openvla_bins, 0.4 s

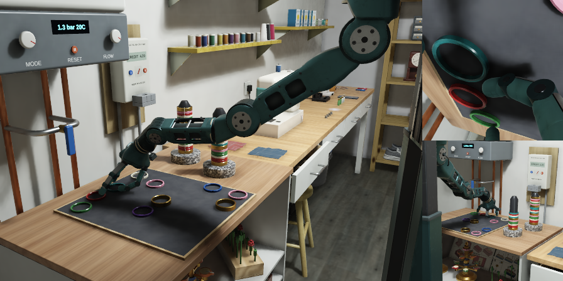R -285 154 1199, -43 89 13, 48 35 -81, 95, tips 0 -81 152, -2 -1 144, -73 42 153. Base. Camera 523, 0 -96 -30

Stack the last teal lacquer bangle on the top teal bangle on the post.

128 133 130 128 128 128 164 128 128 128 128 128 128 128 128 128 128 128 128
